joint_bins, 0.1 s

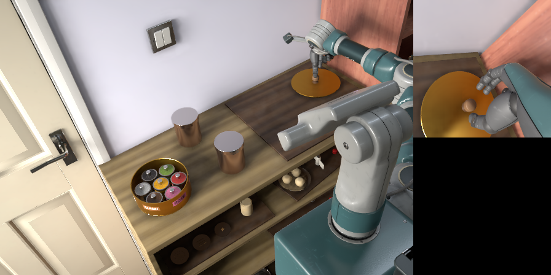R joints 92 55 -91 59 -120 69 -122, 676 -506 73, 1 0 -100, 66 -76 0, 43, tips 15 18 124, 24 75 125, 6 76 125, -10 40 66, -22 39 60. Torso joints 570. Base. Camera -173 320 900, 67 -28 -69, -51 -85 -14

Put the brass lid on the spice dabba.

126 128 127 129 127 126 130 89 128 128 128 128 127 128 128 127 128 128 128 128 128 128 128 128 128 128 128
